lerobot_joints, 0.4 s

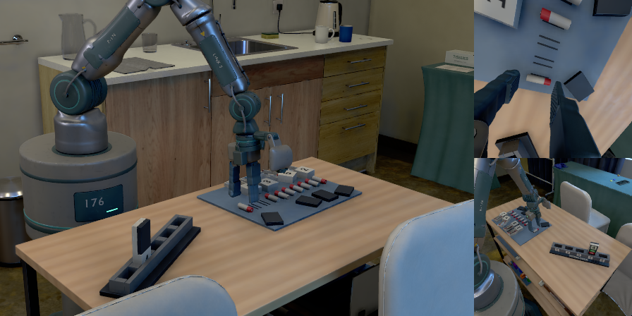R joints -38 36 112 -9 24 123, 468 318 52, 15 3 -99, 96 22 15, 57. Torso joints 124. Base. Camera 1773 -577 697, -80 51 -32, 53 84 2
{"j1.pos": -37.7, "j2.pos": 36.1, "j3.pos": 111.7, "j4.pos": -9.3, "j5.pos": 24.4, "j6.pos": 122.9, "grip.pos": 63, "t1.pos": 124.4, "forward.pos": 0.0, "left.pos": 0.0, "turn_left.pos": 0.0}

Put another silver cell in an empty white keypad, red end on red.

{"j1.pos": -37.7, "j2.pos": 36.3, "j3.pos": 111.7, "j4.pos": -9.4, "j5.pos": 24.2, "j6.pos": 122.9, "grip.pos": 63, "t1.pos": 124.4, "forward.pos": 0.2, "left.pos": -0.1, "turn_left.pos": 0.0}
